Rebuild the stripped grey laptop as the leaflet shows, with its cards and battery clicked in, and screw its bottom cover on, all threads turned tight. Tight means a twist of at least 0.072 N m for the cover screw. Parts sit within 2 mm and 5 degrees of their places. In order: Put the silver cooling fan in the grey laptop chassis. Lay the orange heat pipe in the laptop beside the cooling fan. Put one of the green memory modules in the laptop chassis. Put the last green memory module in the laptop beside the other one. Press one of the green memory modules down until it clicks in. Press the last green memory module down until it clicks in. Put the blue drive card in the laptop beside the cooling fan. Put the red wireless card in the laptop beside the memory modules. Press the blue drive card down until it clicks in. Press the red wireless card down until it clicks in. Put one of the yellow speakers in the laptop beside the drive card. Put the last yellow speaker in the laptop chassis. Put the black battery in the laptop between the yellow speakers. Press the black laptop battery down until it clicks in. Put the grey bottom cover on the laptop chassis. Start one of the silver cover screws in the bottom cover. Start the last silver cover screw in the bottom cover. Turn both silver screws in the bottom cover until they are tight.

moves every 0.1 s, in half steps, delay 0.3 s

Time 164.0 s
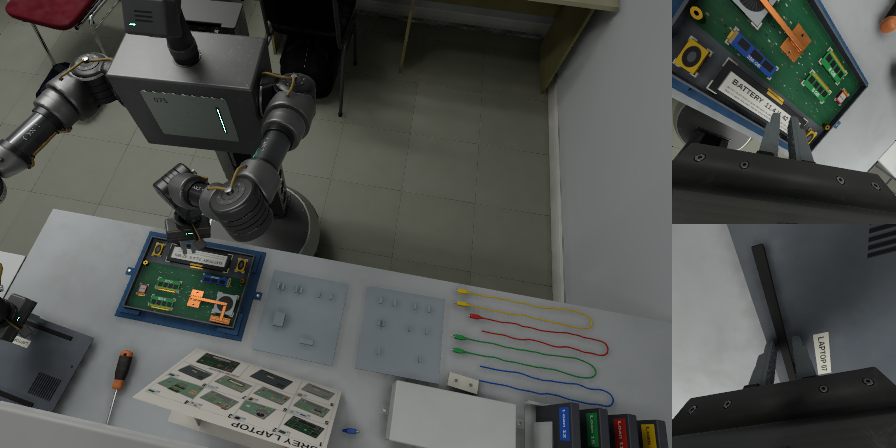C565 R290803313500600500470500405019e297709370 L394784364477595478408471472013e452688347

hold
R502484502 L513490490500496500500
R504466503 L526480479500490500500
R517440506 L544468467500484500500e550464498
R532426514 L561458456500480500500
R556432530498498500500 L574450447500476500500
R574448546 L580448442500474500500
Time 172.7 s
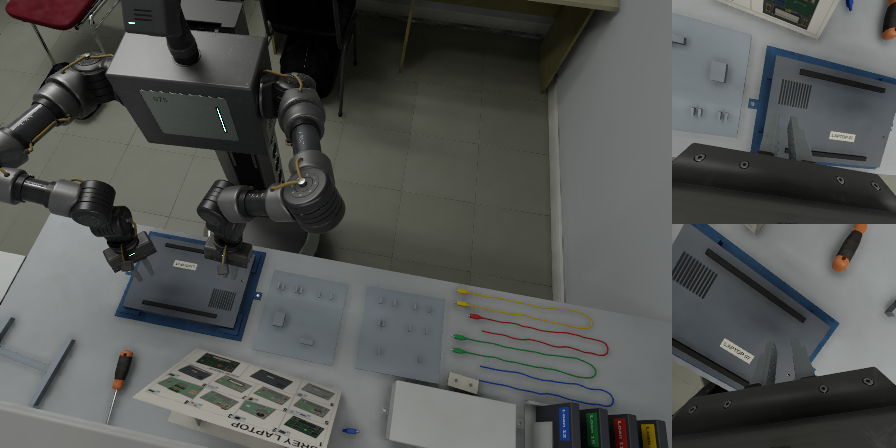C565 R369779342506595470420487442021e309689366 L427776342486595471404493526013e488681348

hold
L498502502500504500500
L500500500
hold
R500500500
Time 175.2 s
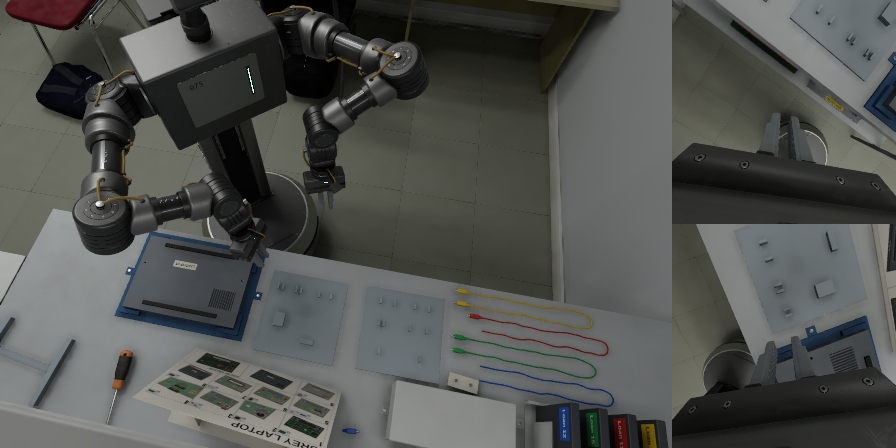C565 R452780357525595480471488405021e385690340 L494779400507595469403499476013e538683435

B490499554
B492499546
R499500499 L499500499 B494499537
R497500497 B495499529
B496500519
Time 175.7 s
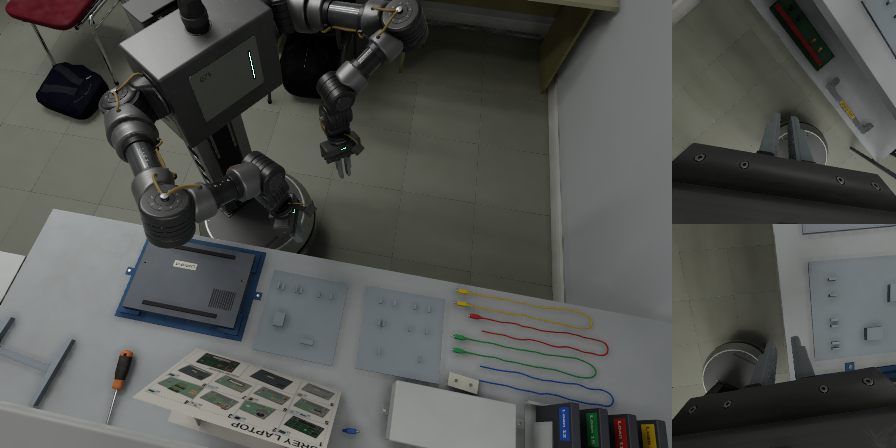C565 R476780376529595486494487401021e415690344 L506779427514595471411499454013e541683474

L499500498 B498500509
R496500498 L497498497 B502500505
B507500508
B514500516
R504502499500500500500 B522500524
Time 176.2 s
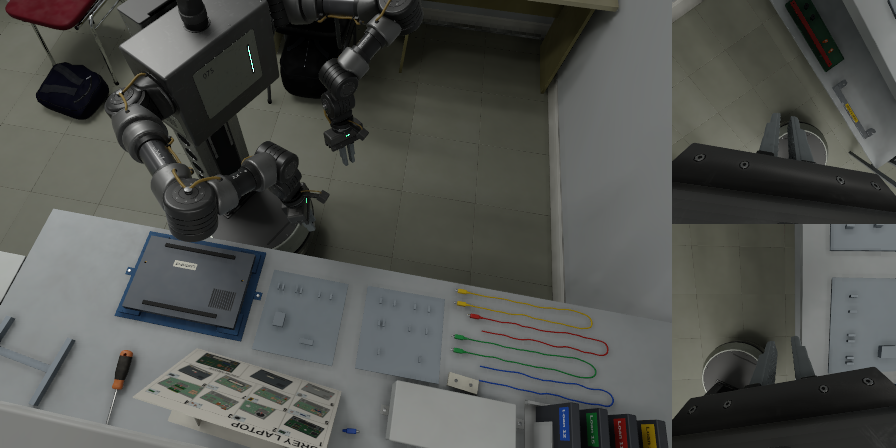C565 R482779383530595489502487401021e426690347 L509779437516595472415499447013e539683488

R507502502 L506504501 B529500532
L506504501 B535501540
B540502547
R503500501 B546502552
B552503557
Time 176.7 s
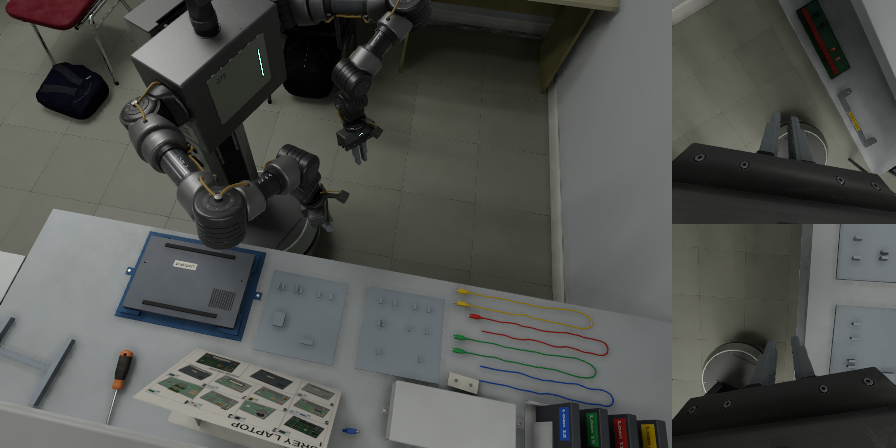C565 R498780383531595491510487401021e442690343 L521779438518595474419499441013e546683491

L503500501 B557503562
B560504566
B564504570
R501500504 B567505573
L499500504 B570505575
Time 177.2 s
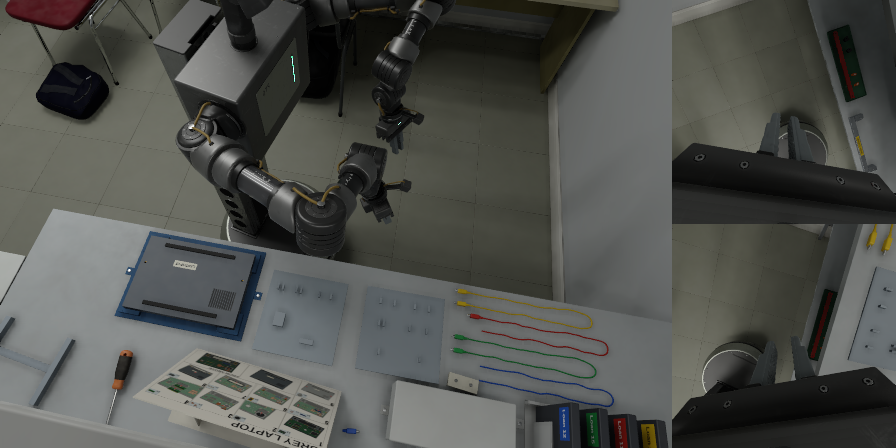C565 R541780391532595498530487406021e492690341 L551779450523595478434499425013e563683506

B572505577
B571505576
B571506578
B571506576
R496496504 B571505574
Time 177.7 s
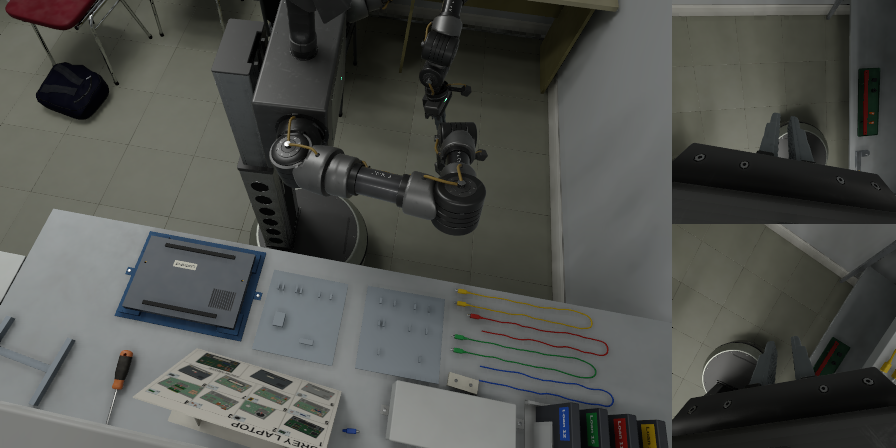C565 R595780415531595507556488418021e561691353 L588779475529595486458499409013e583683532

B568505571
B565505570
B563505567
B558504561
B553504556
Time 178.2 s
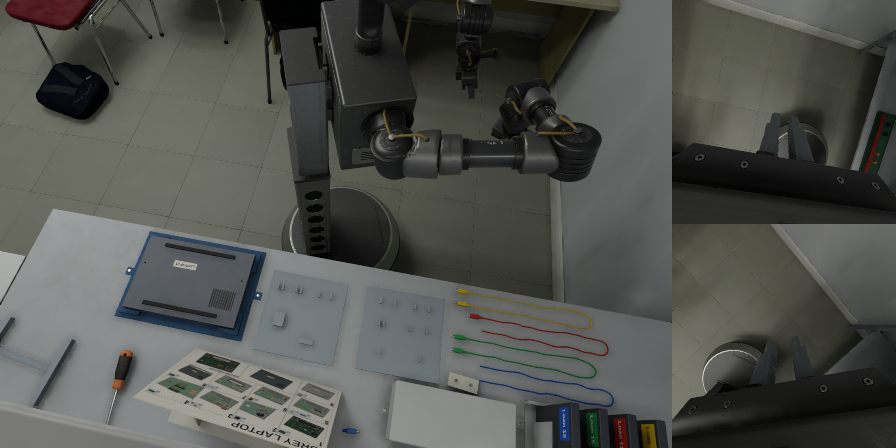C565 R640780455528595516577488438021e625690385 L616780510531595495486499401013e595683563

R497498497 L499498497 B549503551
B543503545
B537502539
B530502532
B524502524
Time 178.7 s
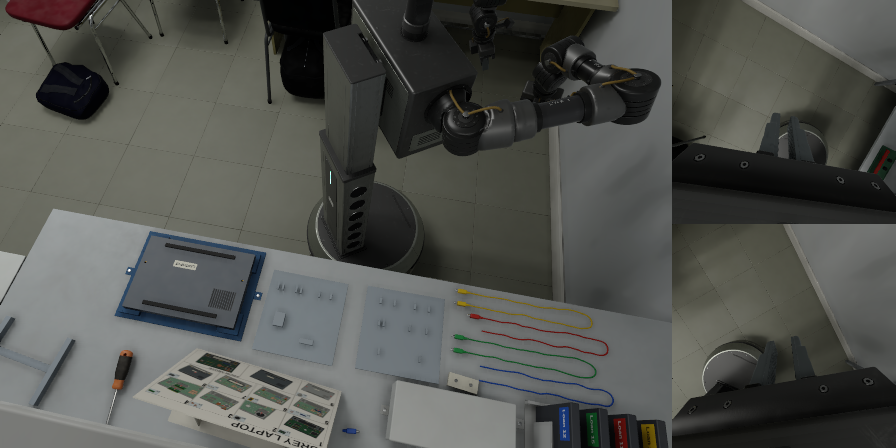C565 R666780493524595521589488456021e669690424 L630779541532595502508499400013e597683590

R497498496 B517501516
R498498495 L498498495 B510501508
hold
B501501499
B502501495
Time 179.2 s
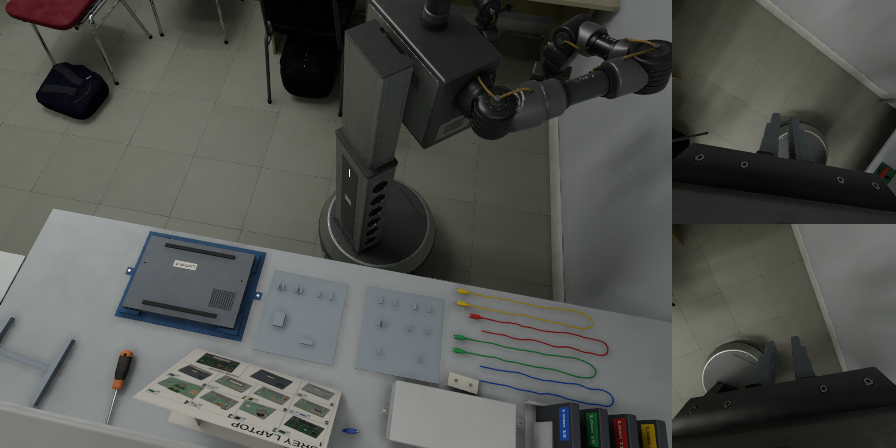C565 R675780512521595523593487466021e687690447 L634780557531595505518499402013e597683603

B504501489
B506501482
B508501476
R502500496 B509501471
B511501466
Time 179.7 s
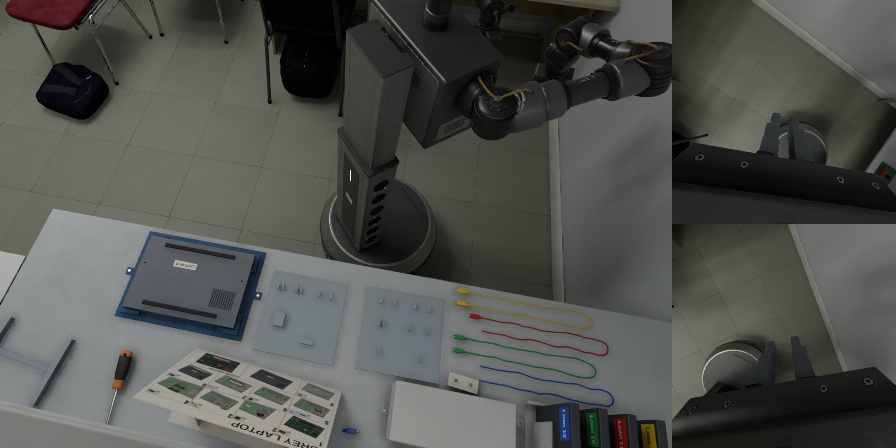C565 R677780510522595523592487464021e688690445 L637779555532595504516499401013e600683603

B512501461
L502500501 B514500455
B515500450
B517500446
R501500496 L501500496 B518500441
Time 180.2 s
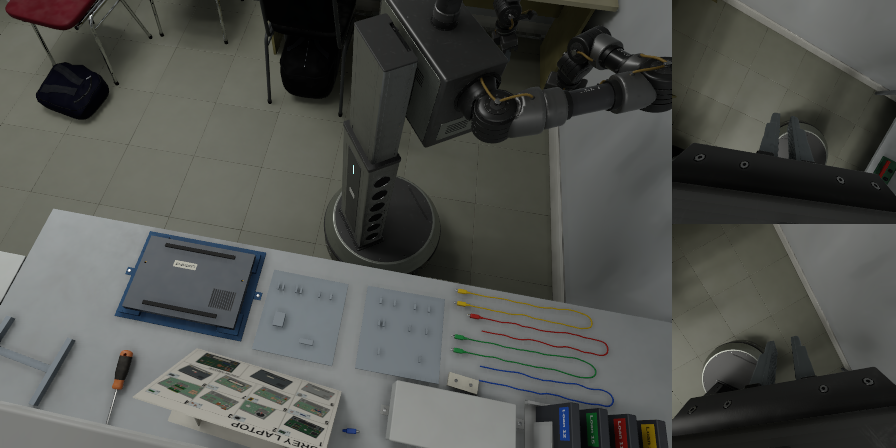C565 R685780498525595521588487454021e689690433 L651779547532595501505499400013e618683599

B520499435
B521499430
B522499427
B523499424
B524498420
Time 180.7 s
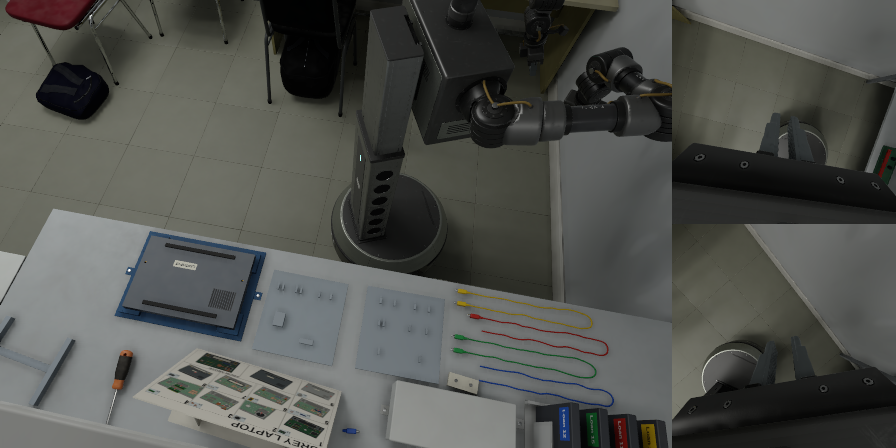C565 R696780475528595515577487437021e688690412 L672779530531595494485499401013e649683588

B525498416
R498500498 B526498414
B527497413
B528497410
B528497410
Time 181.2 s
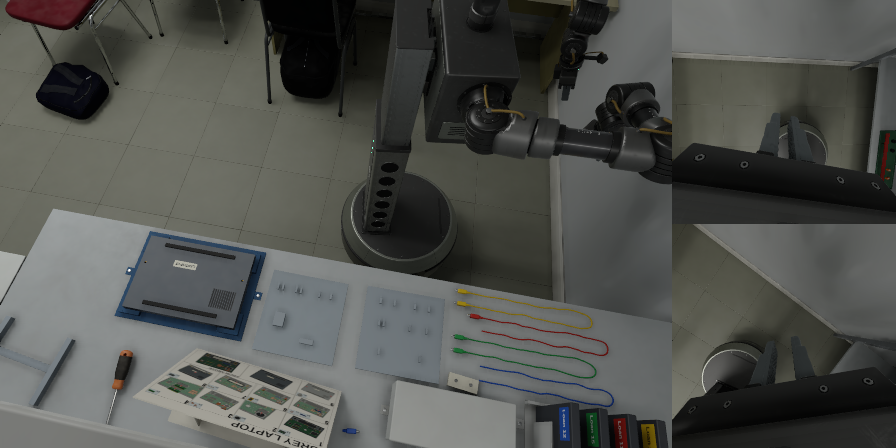C565 R703780442531595508558487420021e678690383 L694779501529595487460499408013e686683564

B529497410
B529496408
B530496408
B530496410
B530496412
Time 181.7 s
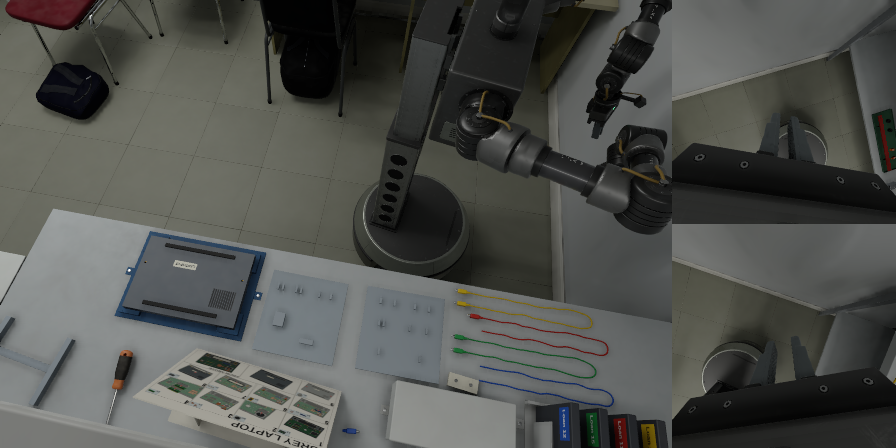C565 R699780401532595498530487405021e658691354 L709779460523595478434499425013e721683523

B529496413
B529496413
B529496416
B529496418
B528496419
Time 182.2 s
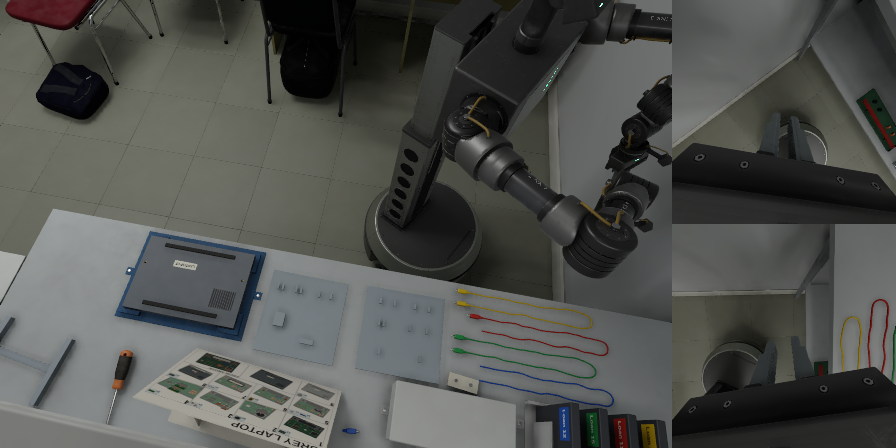C565 R681780361529595487497487401021e626691330 L711780413514595472412499452013e742683469

B528496420
B527497423
B527497426
B526497425
B525497427
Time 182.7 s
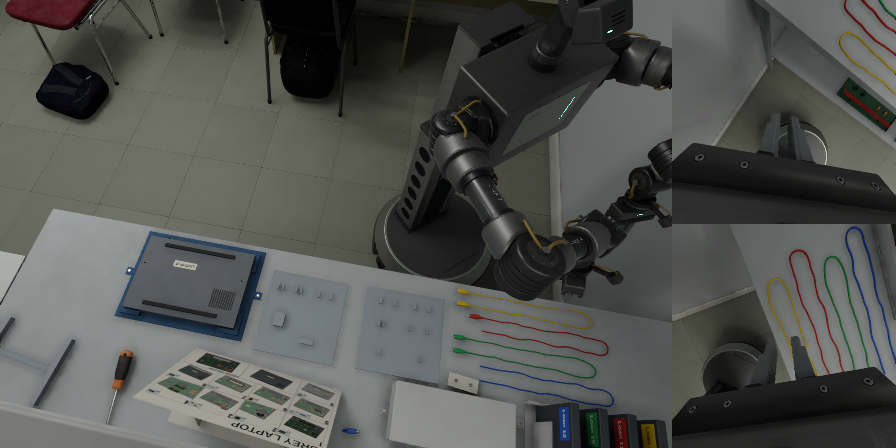C565 R652780331524595478465487407021e591691319 L697779371505595469402499483013e745683413

B523497430
B523497433
B522497437
B520497442
R502500500 B519497445
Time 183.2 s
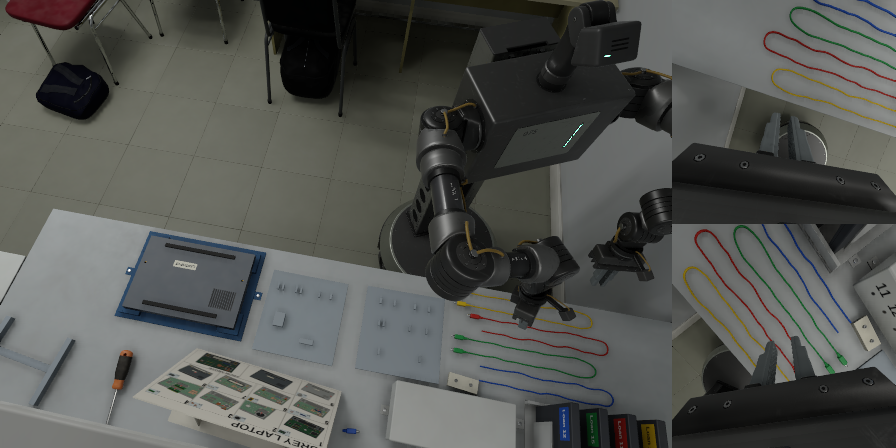C565 R620780312516595473440488421021e557691318 L674780338496595469401499511013e732683364

B518498449
B517498453
B515498457
B514498459
B513498463
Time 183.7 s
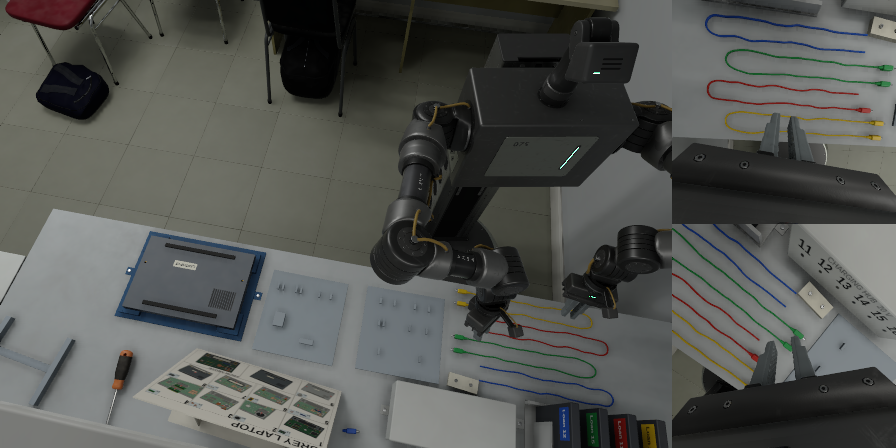C565 R591780305510595470424488437021e531691326 L650779317489595470406499534013e711683328

B511498469
R502498500 L502500502 B510498472
B508498476
B507498480
B505498484
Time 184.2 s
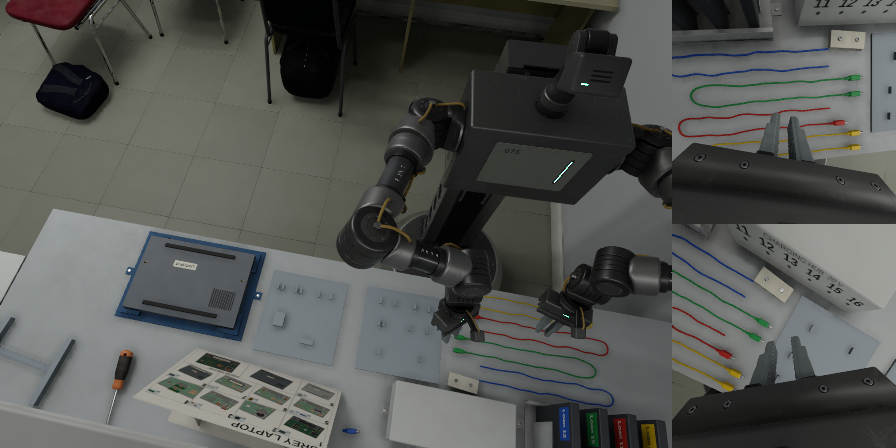C565 R572780303505595468415488449021e515691333 L632779307484595472412499547013e693683308

R502500500 L502498502 B504498488
B502498492
hold
L502500500
hold
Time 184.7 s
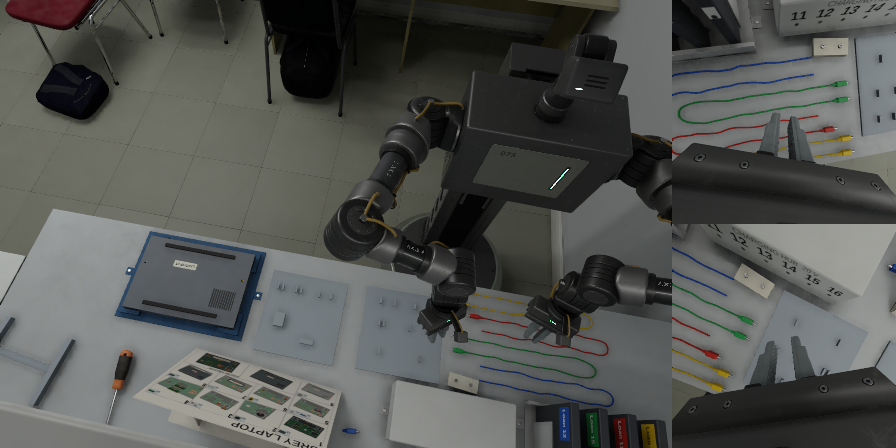C565 R564780303503595468412488454021e508690337 L624779303483595473415499553013e684683299

hold
hold
hold
hold
hold
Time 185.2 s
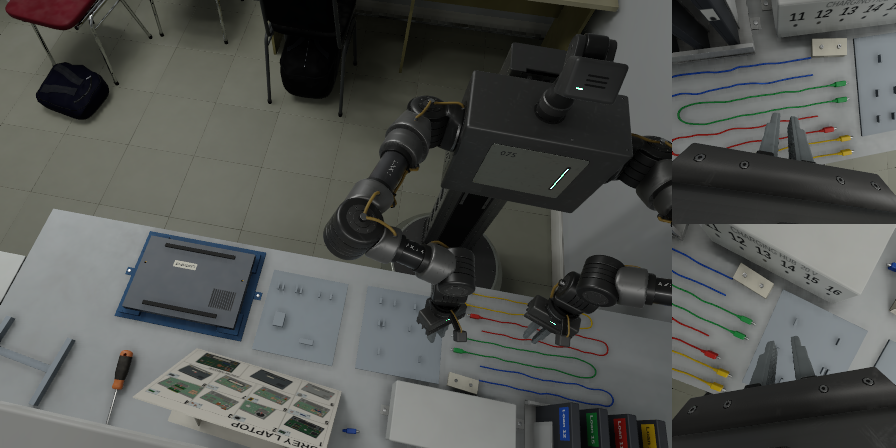C565 R564780303503595468412487454021e508691338 L624779303482595473415499553013e684683299

R510504488504506499497 B500500500
R521508473510514498500
R535514455516524496500
R546518442518530496500
R551520435520532496500
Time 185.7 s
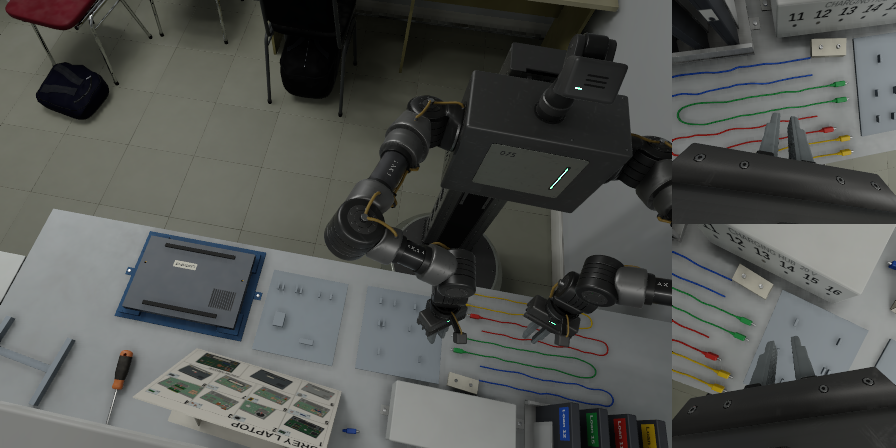C565 R565780302503595470411489457021e508691337 L624779303482595473415499553013e684683299

R551522437520532496500
R546526442520534496500
R542534450520534496500e595522475
R532540460518530498500e586524481
R524544468514526499500e579526486
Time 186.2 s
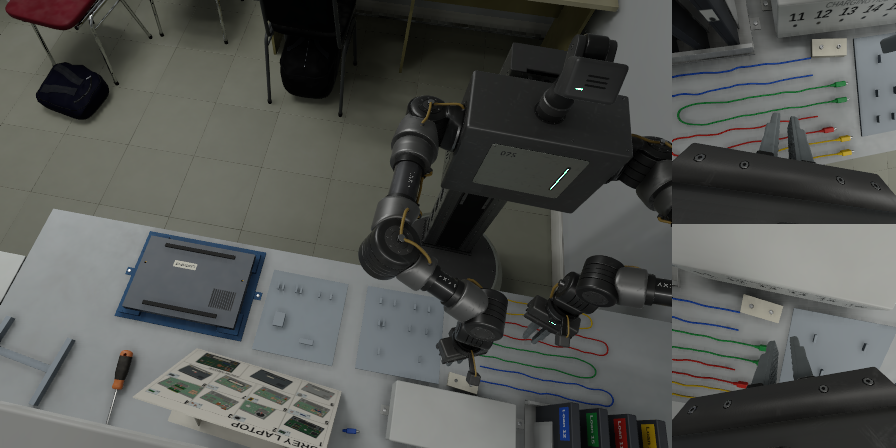C565 R576785288500599486402497480018e525695329 L624779303482595473415499553013e684683299

R514544480510518500500e556536492
R508538488506512501500e538530494
R503528495e520524498
R502520498500504500500
R500512500
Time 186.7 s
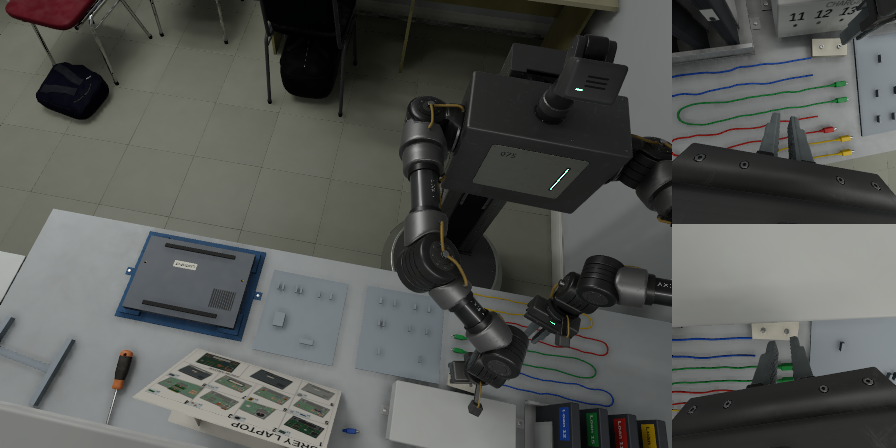C565 R583795280500600499400500501018e546703325 L624779303482595473415499553013e684683299

hold
R500500500
hold
hold
R498486502
R495472503
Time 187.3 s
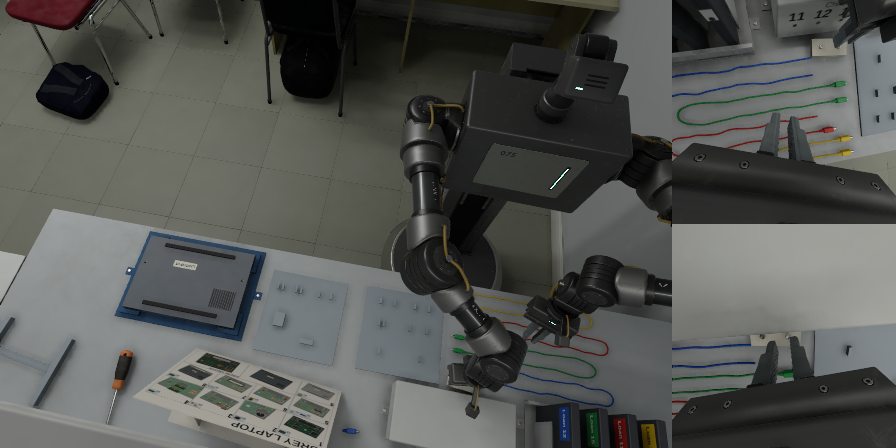C565 R583799279500600500400500504018e548706324 L624779303482595473415499553013e684683299

R484462510
R475466518
R474488520
R479514517
R488530511
R495530503
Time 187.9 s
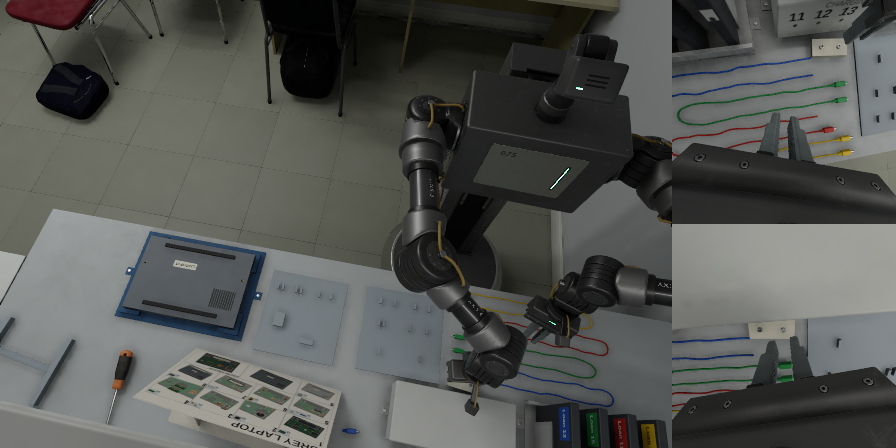C565 R580793281500600500400500504018e543702325 L624779303482595473415499553013e684683299

R498526502
R500518500
R500510500
hold
hold
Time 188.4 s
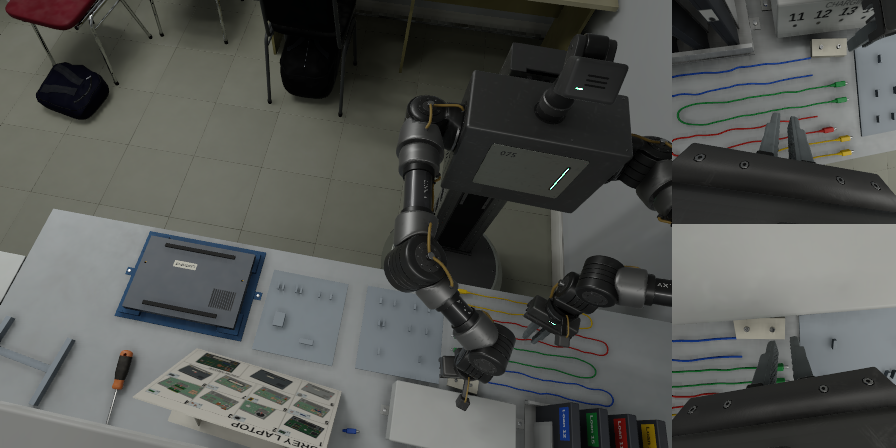C565 R577798283500600500400500504018e540705325 L624779303482595473415499553013e684683299

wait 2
R508492492
R517488484
R521490483
R517496486
R510506492
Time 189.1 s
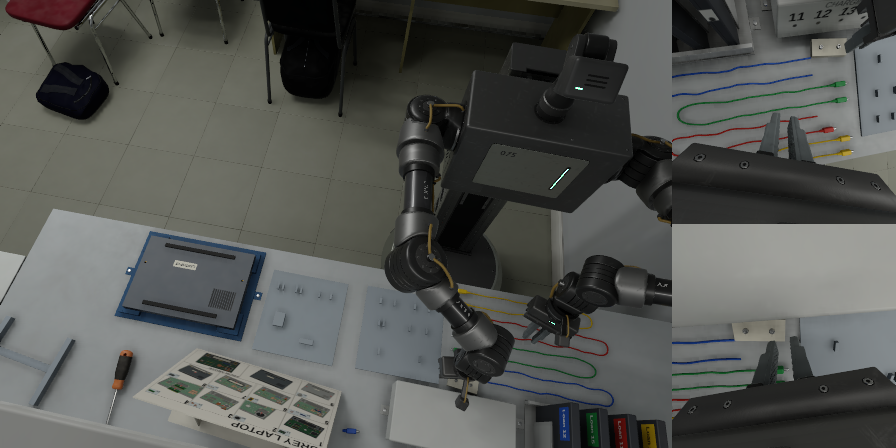C565 R578799283500600500400500504018e541706325 L624779303482595473415499553013e684683299

R503512497
R500512500
hold
hold
hold
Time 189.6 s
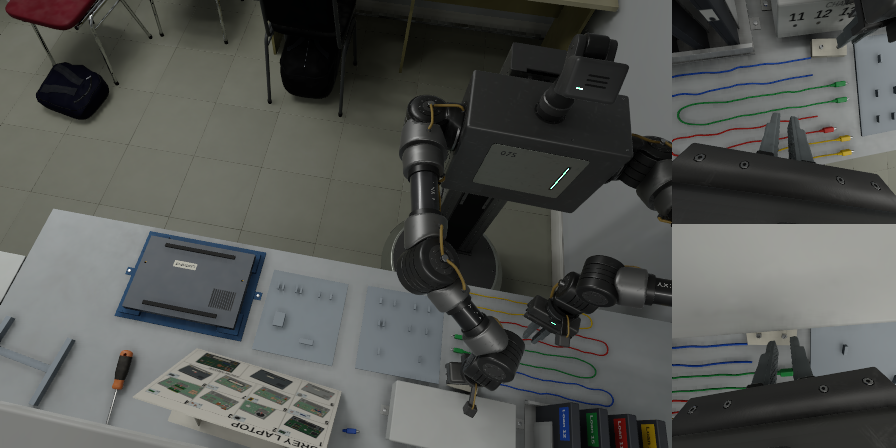C565 R581799280500600500400500504018e546706324 L624779303482595473415499553013e684683299

hold
hold
R490508508
R481516517
R476520522
R478520521500498500500
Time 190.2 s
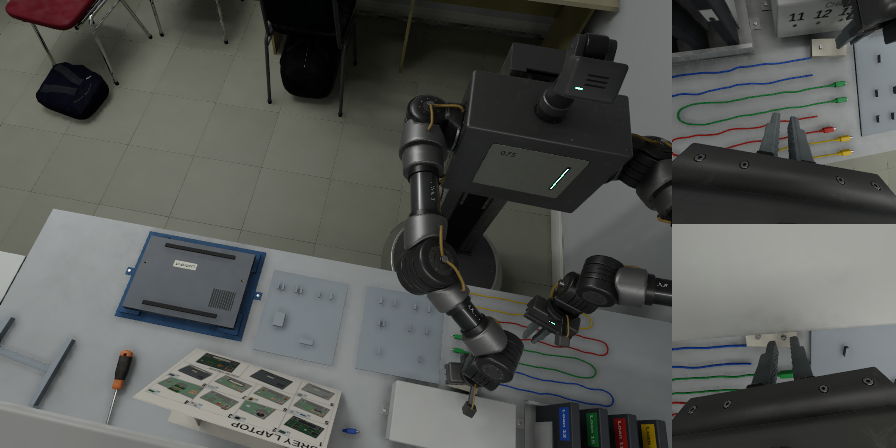C565 R581800280500600500400500504018e546707324 L624779303482595473415499553013e684683299

R485520516
R492520510
R497518505
R500516500
hold
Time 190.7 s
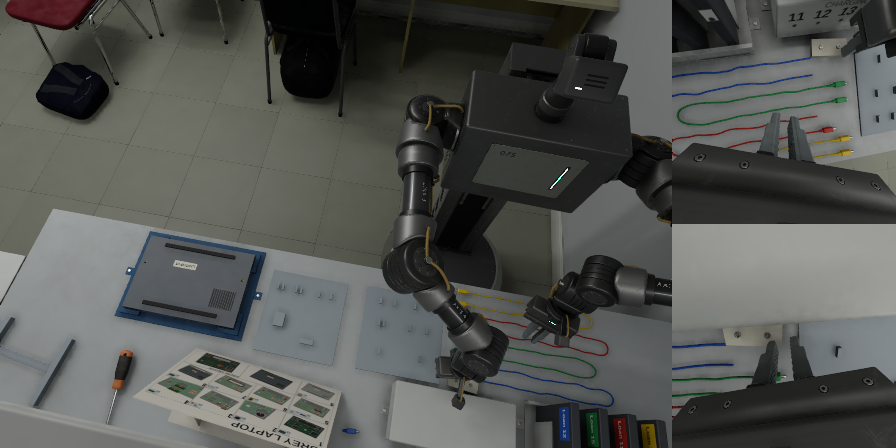C565 R576805284500600500400500503018e539709325 L624779303482595473415499553013e684683299

R500512500500500500482
hold
hold
R498512500
hold
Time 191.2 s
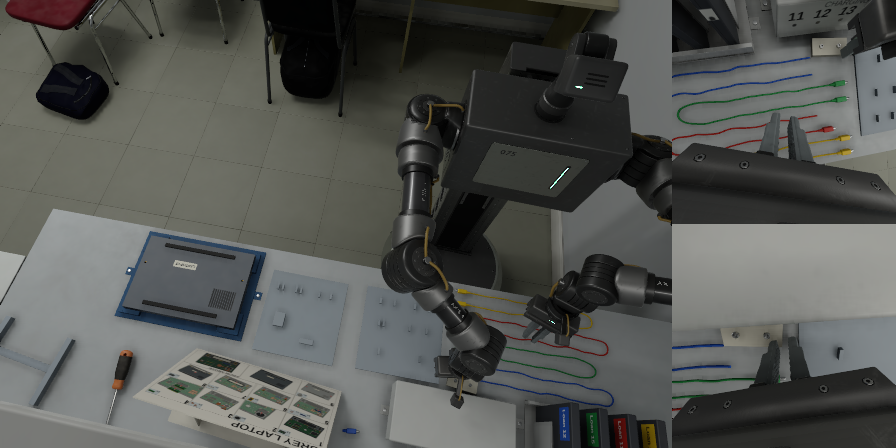C565 R576806284500600499400500503007e539710325 L624779304482595473415499553013e684683299

hold
R498506500
R500498500
R500492500
R500486500500500500519
R502482500
R506482499
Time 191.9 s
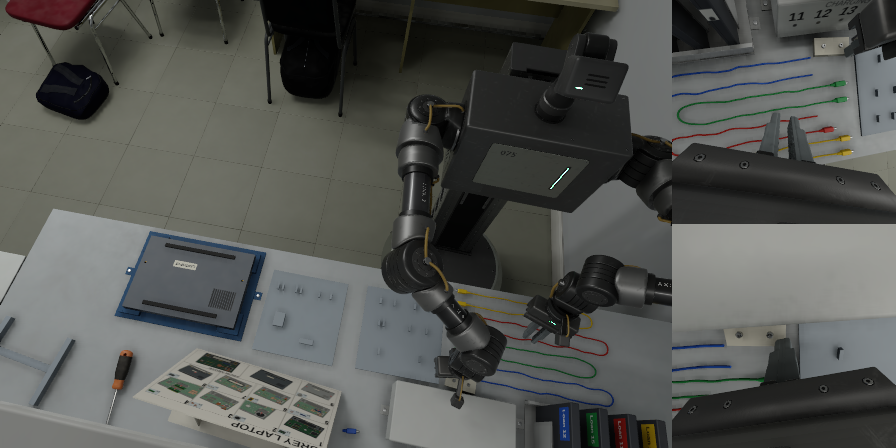C565 R576806284500600500400500503000e539710325 L624779303482595473415499553013e684683299

R513484495
R517488492
R516490490
R515492493
hold
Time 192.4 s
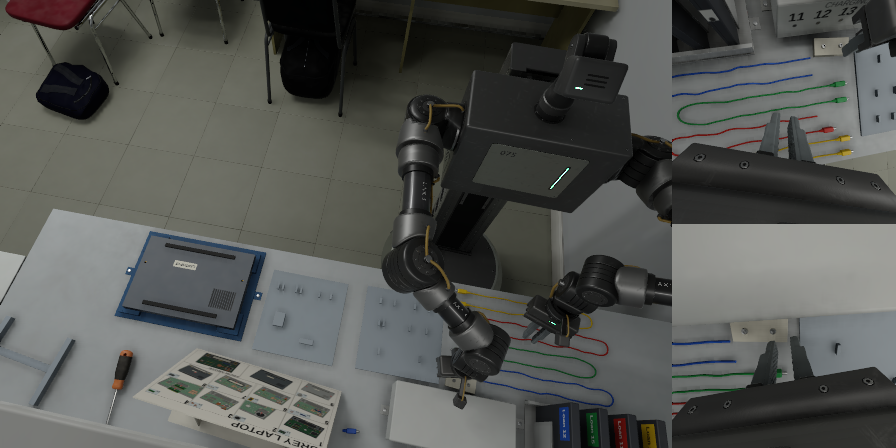C565 R577802284500600500400500503019e539708325 L624779303482595473415499553013e684683299

R504498499
hold
hold
hold
R498508492
R497514486
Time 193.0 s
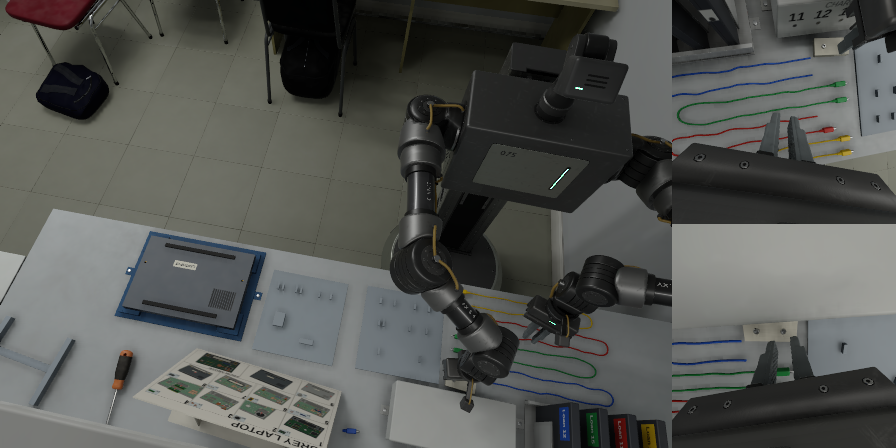C565 R580801282500600500400500503019e543707325 L624779303482595473415499553013e684683299

R497520486
R498518490
R499518496
R500514498
hold
hold
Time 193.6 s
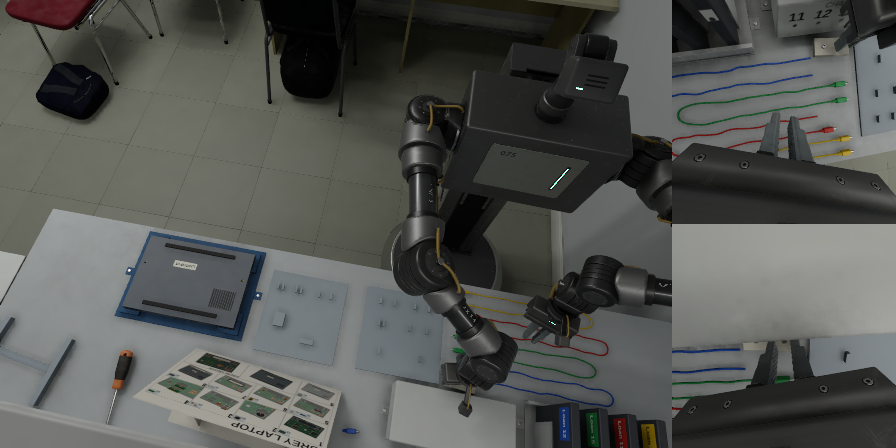C565 R580804280500600500400500503019e545710324 L624779303482595473415499553013e684683299

hold
R500500500500502500481
hold
hold
hold
hold
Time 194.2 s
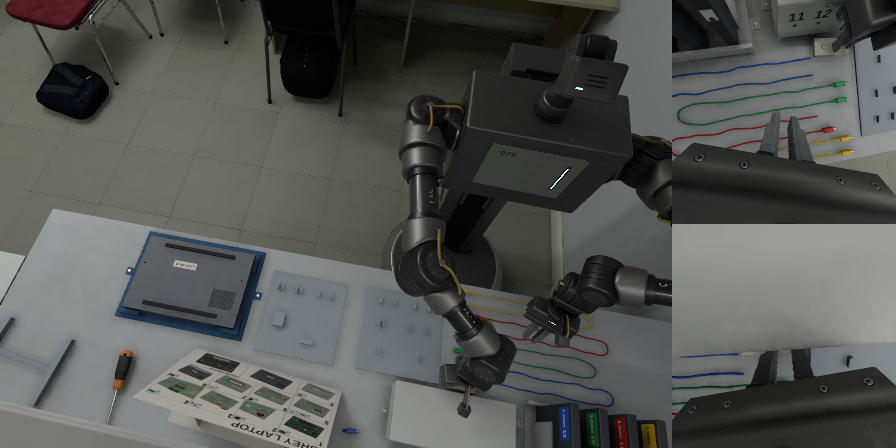C565 R580806280500600500400500503018e546711324 L624779303482595473415499553013e684683299

hold
R500488500
R500476500 L498500498500500500506
R498464500498498500500 L486500491504494499500
R493458504496496501500 L471500480508488500500
R479446509490492502500 L452500468512478499500
R464438514484488502500 L435502457516472498500
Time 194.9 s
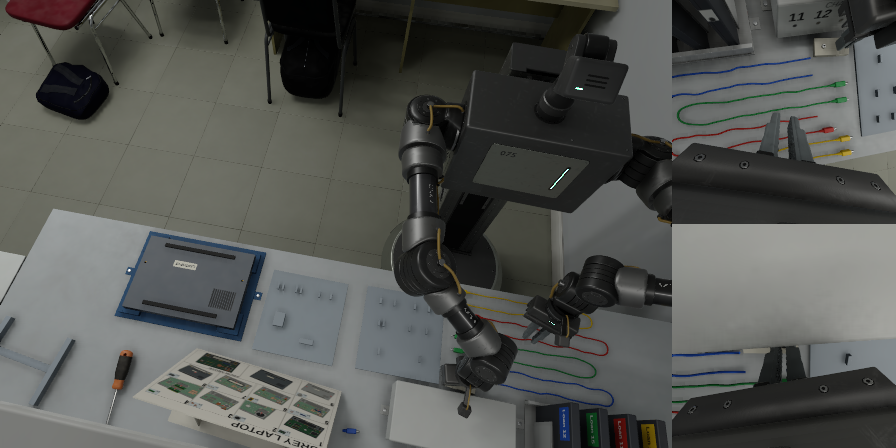C565 R580804280500600500400500504008e546710324 L624779303482595473415499553013e684683299

R444442525480486502500 L425508451520468496500
R428456535478484503500 L423516450521466493500
R421472540478484503500 L427522451519466494500
R422480538480486502500 L430530452519468494500
R432486534484488502500 L437536457517470494500
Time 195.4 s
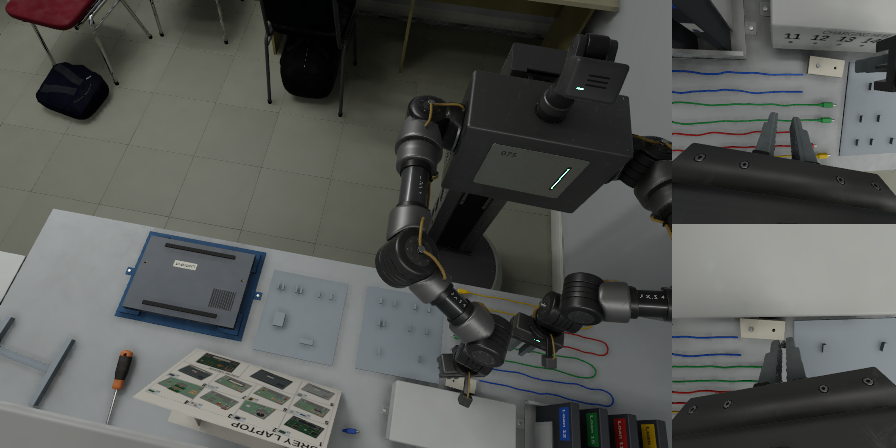C565 R573791282499599489400498496008e532699327 L612780295488598482407495536019e673685298

R443490529486490503500 L446542461515474493500
R452492525488492503500 L458546468511480493500
R462492521490492502500 L468548476505486497500
R471494515492494502500 L480544484503490497500
R480496511 L487538489
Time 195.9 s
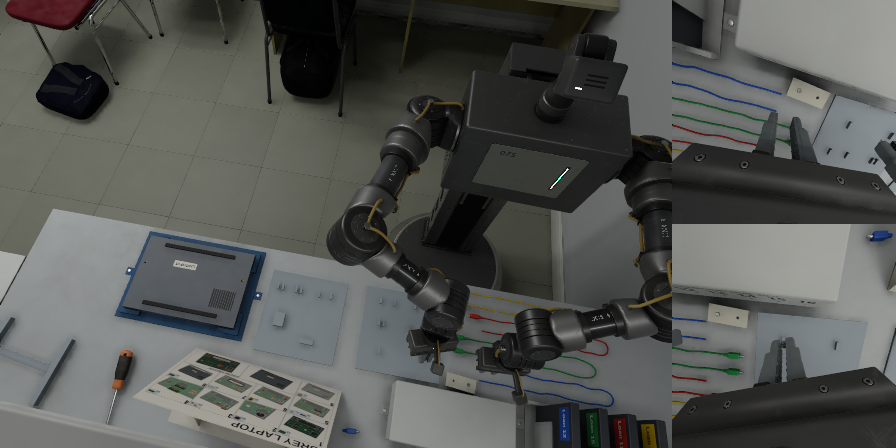C565 R556786291499596473401495485008e508695337 L595788284498600496401498510019e652695301

R491498506498498500500 L492528494500498500500
L498522498
hold
L502504500
hold
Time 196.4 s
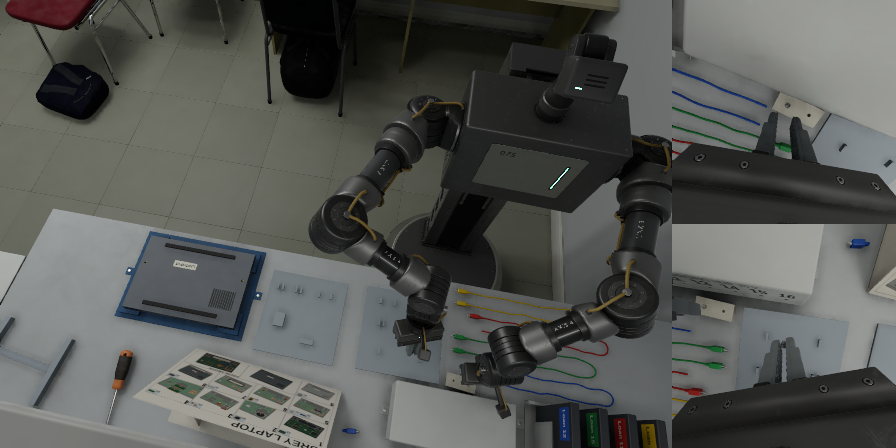C565 R549784294499594467402493482008e500694342 L590798280500600500400500502019e641704304

hold
hold
L499510494
L497518488500498500500
L497522488
L497520488
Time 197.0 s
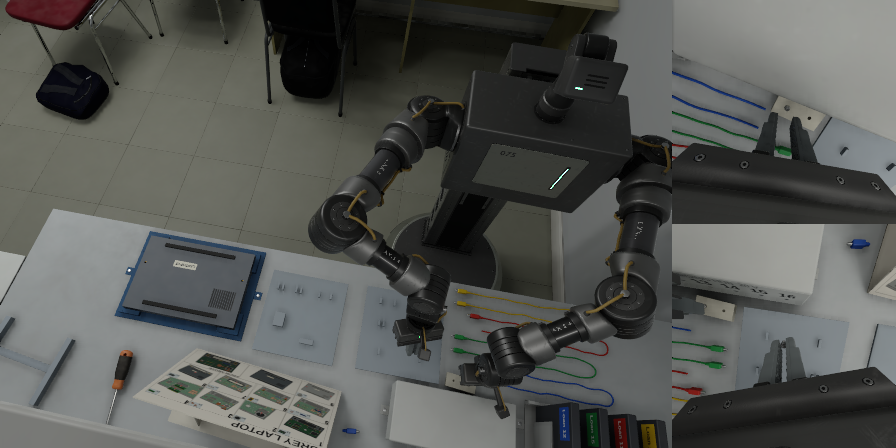C565 R549784295499594467402493481008e500694342 L590800279500600500400500502019e641705304

L497520495
L498516498
L500510500
hold
hold
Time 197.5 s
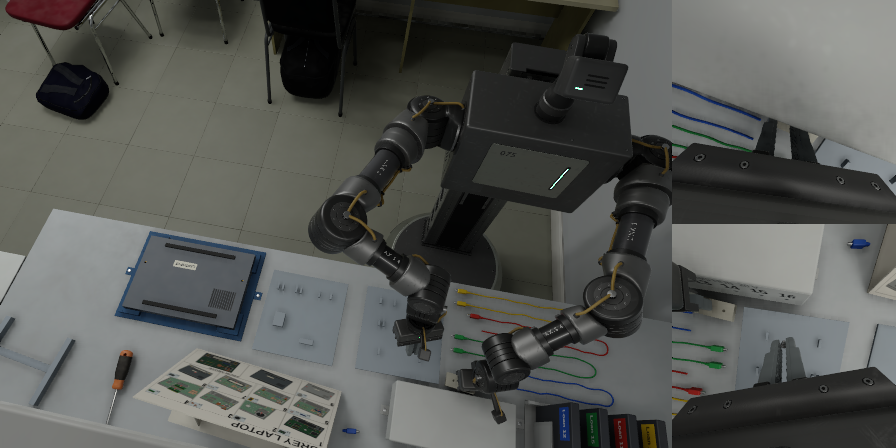C565 R549784294499594467402493481008e500694342 L589805277500600500400500501019e638710305

L502498500500500500481
hold
hold
hold
hold
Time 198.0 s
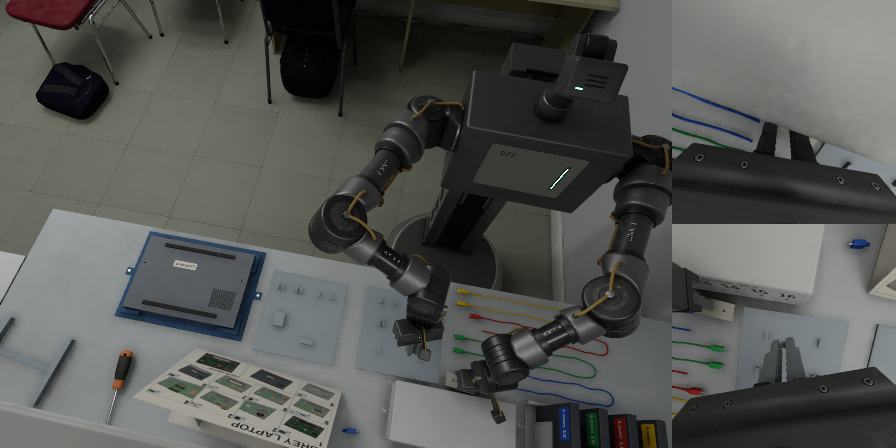C565 R549784294499594467402493481008e500694342 L589806277500600500400500501010e638711305

hold
R500498500499490504500 L500488500
R500496500500478508500 L500476502
R500494500501468512500 L502464502500498500500
R500494500501464512500 L507460505498494502500
R500494500501462512500 L514450509497486503500
R500494500501462514500 L522442516495478505500
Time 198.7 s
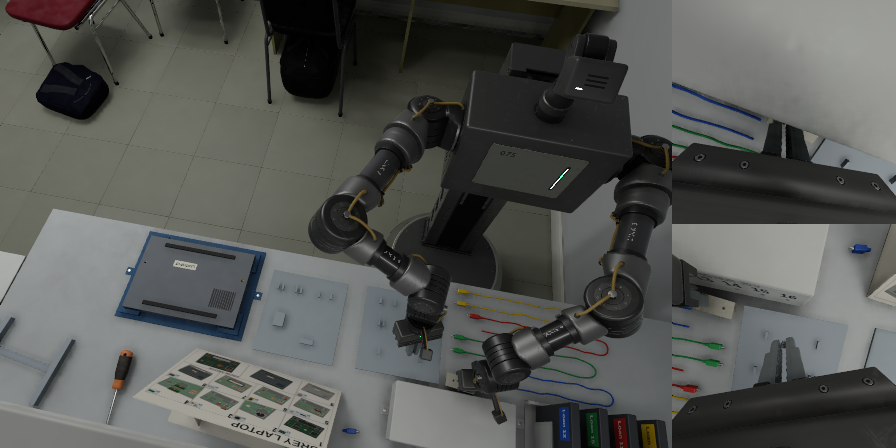C565 R549784294499594467404490475008e500694342 L589804277500600500400500501007e639709305

R500492500499462515500 L529448528494472508500
R500492502499464515500 L533460538492468510500
R502494502501464512500 L535472545492466510500
R502494500501462512500 L535480547492464510500
R500494498501462512500 L534486550492464512500
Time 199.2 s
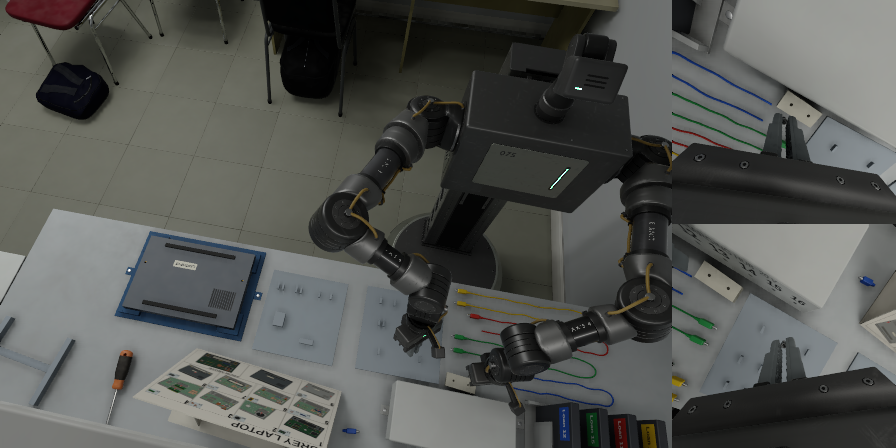C565 R549783294499594467418480446008e500691342 L593792280497600496401496487007e650700301

R498494500501462512500 L534488550492464512500e550490493
R500494500501462514500 L537486545492464512500e541470499
R500494502501462514500 L542486540492464512500e537474500
R500492500501462514500 L543484529492464512500e537480500
R500492500501464512500 L549484516494466512500
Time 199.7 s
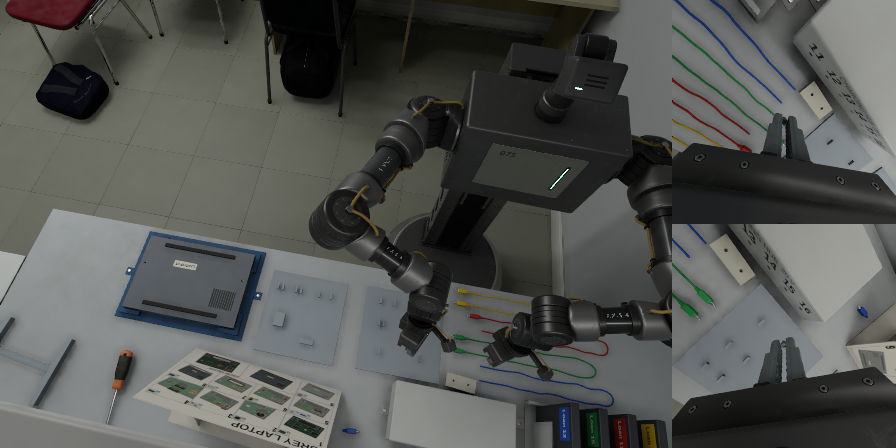C565 R549781294499594467442472423008e501690342 L602786292490598486410485459007e666698297

R500496500501466512500e504486501 L550482495494470512500
R500496500500470510500 L549482481496476509500
R502496500500476508500 L541484472497482507500
R500496500499484506500 L533486474497486505500
L524490478499490504500
